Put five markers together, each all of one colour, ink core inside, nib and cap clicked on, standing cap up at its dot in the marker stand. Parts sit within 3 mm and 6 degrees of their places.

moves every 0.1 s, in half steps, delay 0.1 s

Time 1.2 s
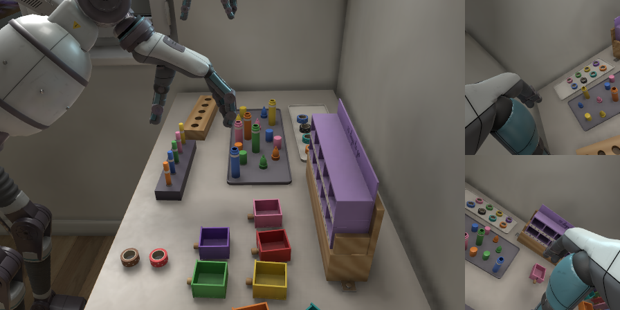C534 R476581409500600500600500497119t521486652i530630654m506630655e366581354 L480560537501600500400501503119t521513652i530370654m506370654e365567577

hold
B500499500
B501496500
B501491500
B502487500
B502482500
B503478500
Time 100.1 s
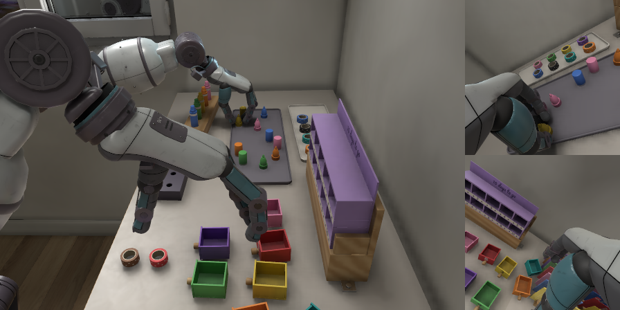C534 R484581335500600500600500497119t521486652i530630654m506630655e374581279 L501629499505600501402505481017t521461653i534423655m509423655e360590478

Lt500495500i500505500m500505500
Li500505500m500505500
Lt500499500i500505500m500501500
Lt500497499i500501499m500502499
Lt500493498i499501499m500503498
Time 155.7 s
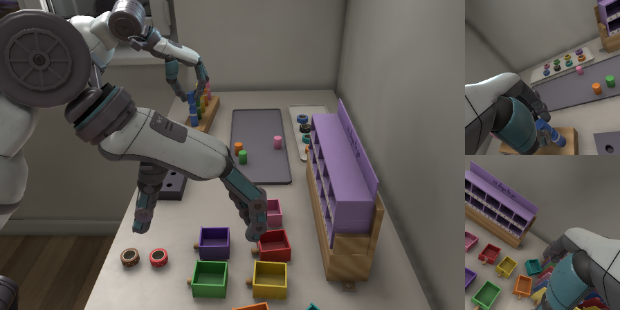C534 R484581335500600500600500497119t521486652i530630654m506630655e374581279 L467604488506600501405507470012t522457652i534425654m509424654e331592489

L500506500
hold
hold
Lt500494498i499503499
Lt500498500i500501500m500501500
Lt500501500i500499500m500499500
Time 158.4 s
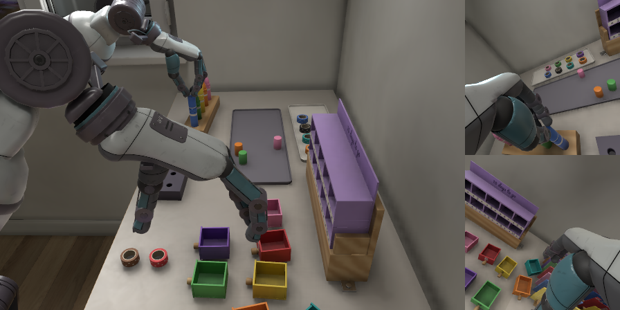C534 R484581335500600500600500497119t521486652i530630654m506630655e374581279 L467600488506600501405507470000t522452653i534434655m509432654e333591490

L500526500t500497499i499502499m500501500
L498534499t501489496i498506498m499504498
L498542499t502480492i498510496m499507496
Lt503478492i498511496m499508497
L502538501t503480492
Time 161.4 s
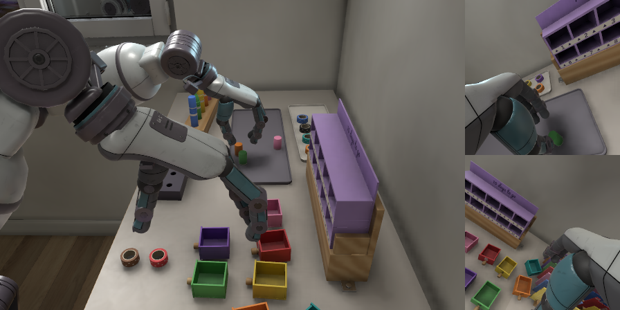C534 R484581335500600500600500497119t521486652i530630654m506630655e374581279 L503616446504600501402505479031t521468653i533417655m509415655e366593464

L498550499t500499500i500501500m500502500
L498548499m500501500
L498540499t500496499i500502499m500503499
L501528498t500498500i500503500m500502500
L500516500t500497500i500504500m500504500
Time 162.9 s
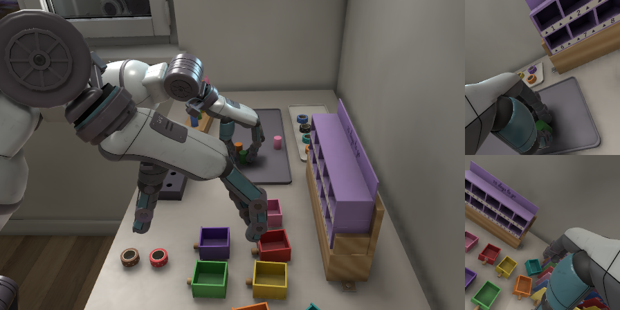C534 R484581335500600500600500497119t521486652i530630654m506630655e374581279 L503628446504600501402505479013t522459653i534427655m509425654e363595462

L496474505
L489452521e497494527
L475436544t501492498
L462428568t501491498i500504499
L456430580497498501500t501490497m500506498
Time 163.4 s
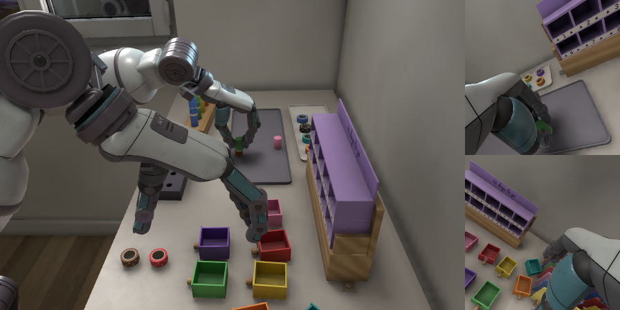C534 R484581334500600500600500497119t521486652i530630654m506630655e374581279 L499618452505600502402505479012t522459653i533427654m509425654e362594467

L452440587t501489497i499505498
L450446591499498502500m500507498
L448450592
L447454594
L447460596
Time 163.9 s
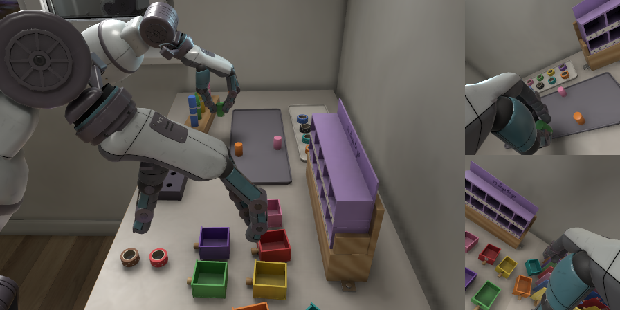C534 R484581335500600500600500497119t521486652i530630654m506630655e374581279 L487604473505600501403505478012t522458653i534428654m509425655e353591481

L446466598500498500500
L449474595
L452484585499498502500
L462492569
L473500550
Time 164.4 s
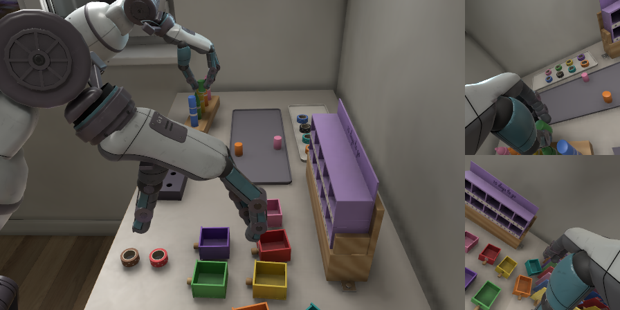C534 R484581335500600500600500497119t521486652i530630654m506630655e374581279 L474597496505600501403505477012t522458653i533428654m509425655e341587495

L485506527
L494504511
hold
hold
hold
L494506494502500501500
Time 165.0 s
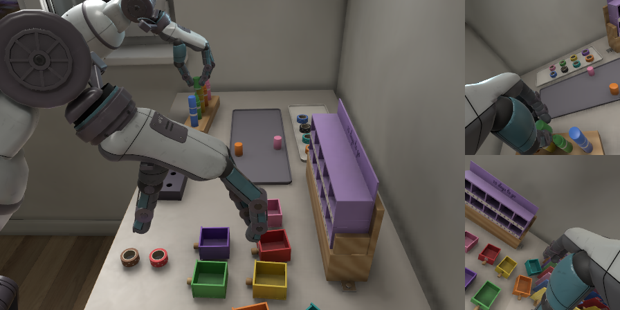C534 R484581335500600500600500497119t521486652i530630654m506630655e374581279 L471598501504600501403504477012t522458653i533428654m509425655e336586498

L489512490
L489522490502500501500
L495526496503500499500
L500530500
L500532500
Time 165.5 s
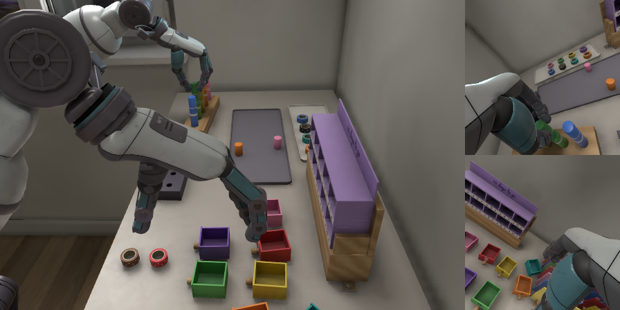C534 R484581335500600500600500497119t521486652i530630654m506630655e374581279 L469602500504600502403505477012t522458653i533428654m509425655e334587497

L501526498
L501516498
L500506500
hold
hold
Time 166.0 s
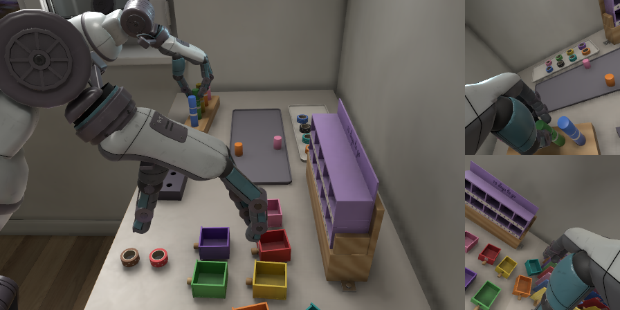C534 R484581335500600500600500497119t521486652i530630654m506630655e374581279 L469606500504600502403505477012t522458653i533428654m509425655e332588496

hold
Lt500494499i500502500m500504499
Lt500499500i500501500m500501500
Lt500501500i500499500m500499500
hold
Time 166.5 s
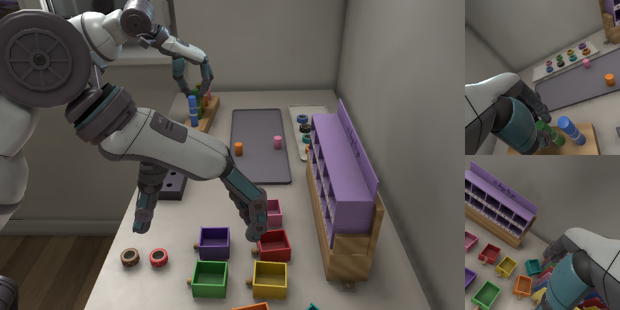C534 R484581335500600500600500497119t521486652i530630654m506630655e374581279 L469606500505600502403505477013t522460654i534427655m509425655e332588496

Li500499500m500499500
Lt500501500i500498500m500499500
Lt500505500i500494500m500495500
Lt500506500i500493500m500494499
Lt500503500i500495500m500497499
hold
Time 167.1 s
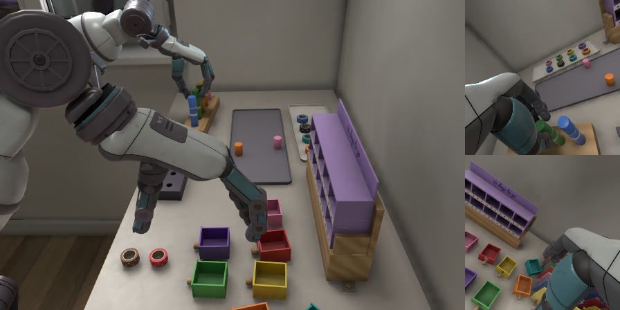C534 R484581335500600500600500497119t521486652i530630654m506630655e374581279 L469606500504600502403505477024t522464653i534421654m509419655e332588496

L500488500t500499500m500501500
L500468500
L500458500t500495500i500503500m500503500
L500468500t500494500i500504500m500505500
L498484499i500504500m500505500
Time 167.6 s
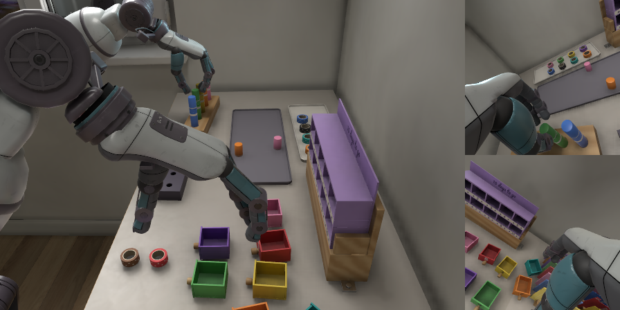C534 R484581335500600500600500497119t521486652i530630654m506630655e374581279 L469601500505600503403505477023t522464653i534420654m509420654e334587497

Lt500495500i500504500m500505500
Lt500495500i500504500m500505500
Lt500495500i500505500m500505500
Lt500495500i500505500m500505500
L500502500t500495500i500505500m500505500
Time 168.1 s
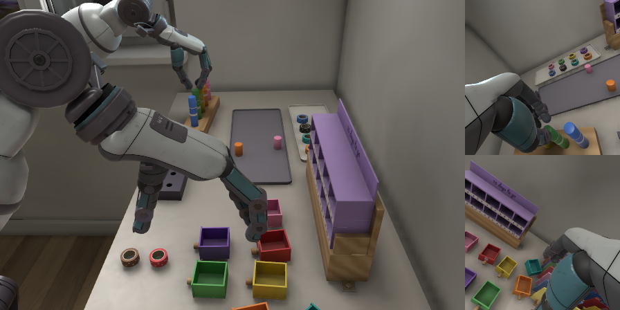C534 R484581335500600500600500497119t521486652i530630654m506630655e374581279 L469599500504600502403505477007t522455653i534427655m509428654e334587498

L500504500t499495500i500505500m500505500
L500510500i500505500m500504500
L500516500t500498499i499501499m500501499
L500524500t501490497i499505499m499505498
L498530499t502481493i498508497m499508496
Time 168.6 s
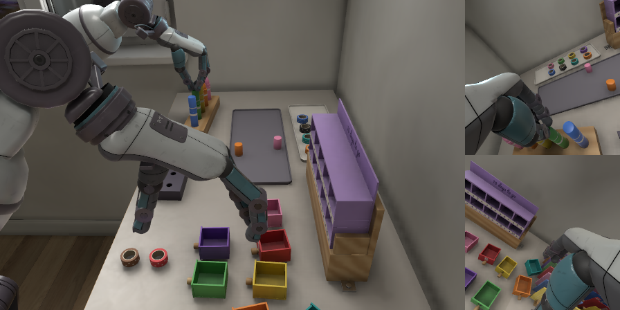C534 R484581335500600500600500497119t521486652i530630654m506630655e374581279 L469601500505600502403505477000t521450653i534434654m509435654e334587497

L498538499t503476491i498511496m499511496
L498540499
hold
hold
hold
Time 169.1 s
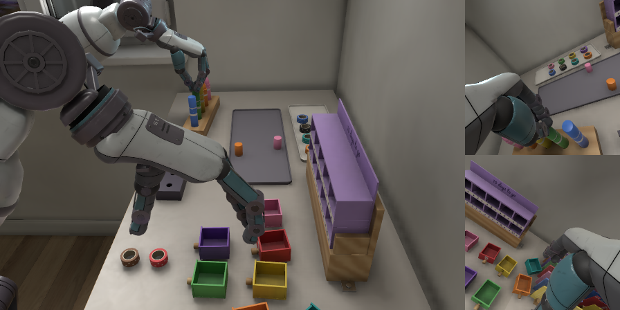C534 R483581334500600500600500497119t521486652i530630654m506630655e374581279 L469601499506600503403506477000t521446653i534435654m509437653e333587497

hold
L502512501t503479491i497509496m499509496
L504488499t502489495i498502498m499502499
L513476492t501508499i500489500m500488501
L520472477t500522501i501483501m501481501
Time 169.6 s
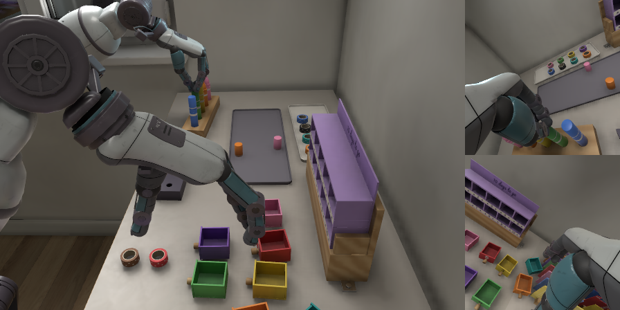C534 R484582334500600500600500497119t521486652i530630654m506630655e374582279 L469601499504600503403505477000t521446652i533434654m509437653e334587498

L534482450500498500500t499523502i501483501m501481502
L546498425
L560510415t500506500
L563520414
L562530415498500499500
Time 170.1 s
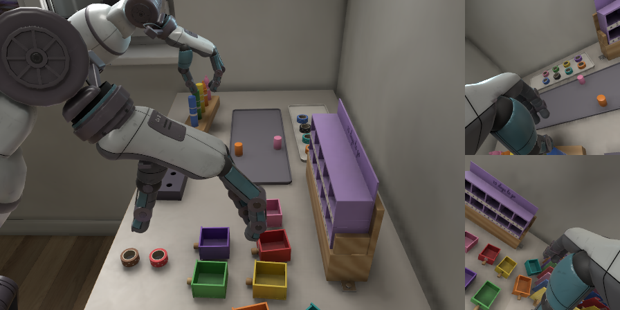C534 R484581334500600500600500497119t521486652i530630654m506630655e374581279 L478598487504600503403505476033t521469653i534416655m510415655e345588492

L558534414
L555542417
L554546421
L548550432
L538550443
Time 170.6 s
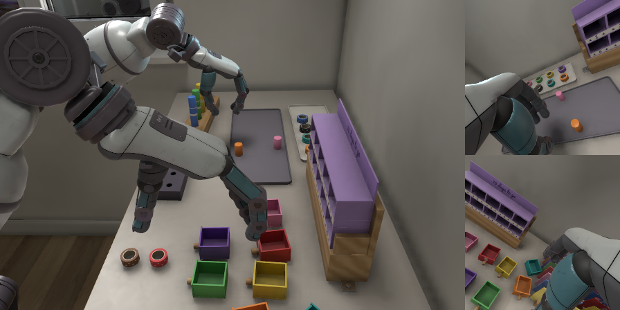C534 R484581335500600500600500497119t521486652i530630654m506630655e374581279 L494606466504600502403504476034t521469653i534415655m510415655e359591478

L525542462
L514530477
L505514491499498497500
hold
hold
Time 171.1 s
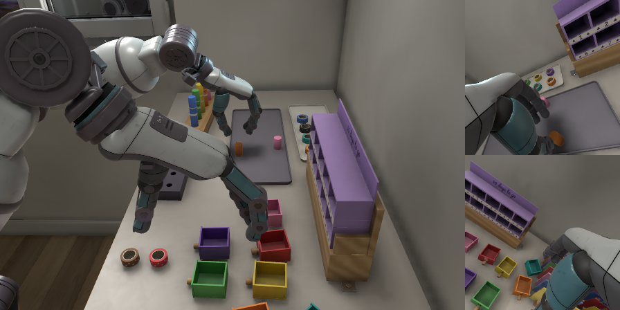C534 R484581335500600500600500497119t521486652i530630654m506630655e374581279 L500615457504600501403505475034t521469653i534415655m510415655e363592470

hold
L500514500t500498500i500502500m500502500
L498528499t500499500i499501500m500501500
L498544499t500495499i499502499m499503499
L498550499t500499500i500502500m500502500
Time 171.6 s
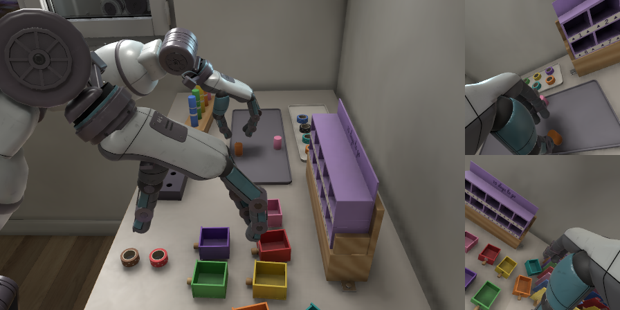C534 R484581335500600500600500497119t521486652i530630654m506630655e374581279 L500617457505600501403505475032t521468653i534417655m509416655e362593470

L498548499i501500500m500501500
L498542499t500497500i500501500m500502500
L500526500t500500501i500501500
L500516500t500497500i500504500m500505500
Lt500496500i500504500m500505500
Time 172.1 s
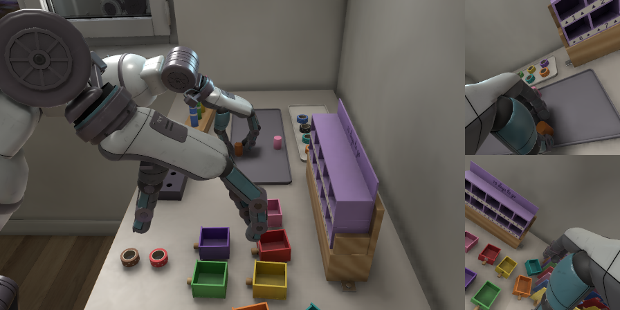C534 R484581335500600500600500497119t521486652i530630654m506630655e374581279 L500628457505600501403505475026t521465653i534418654m509419654e359595468

L500502500t500495500i500504500m500505500
Lt500496500i500504500m500505500
Lt500496500i500504500m500505500
Lt499500500i500504500m500500499
L500502500i500505500m500499499
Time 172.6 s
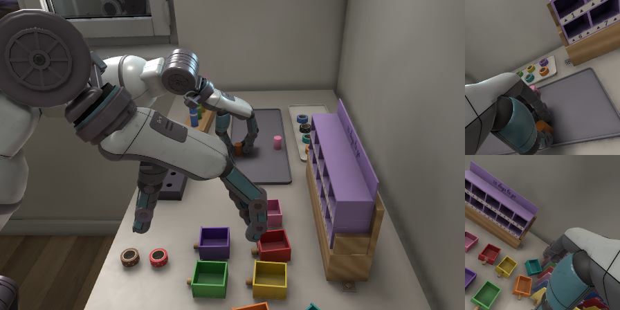C534 R484581335500600500600500497119t521486652i530630654m506630655e374581279 L500628457505600501403505475015t522461654i534425654m509426655e359595468

Li500505500
L499494504t500496499i499500500m500501500
L496478511t501491498i499501499m500503499
L490460530500502500500t502488497i499502498m500505498
L481448555t501491498m500504499
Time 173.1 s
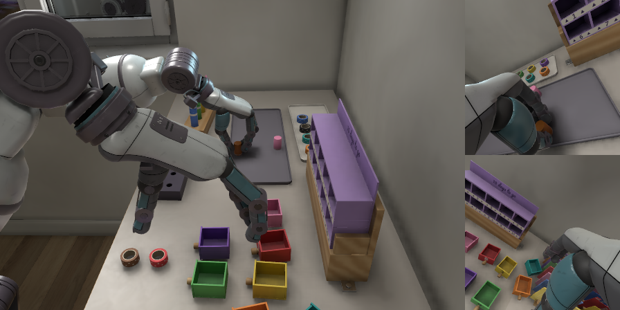C534 R484581335500600500600500497119t521486652i530630654m506630655e374581279 L499627458505600501403505475014t521460653i533427655m509425654e359594469

L473444575i499504499
L469446587m499505498
L467448590499502502500t501493498
L467450590t501492498
L469452593
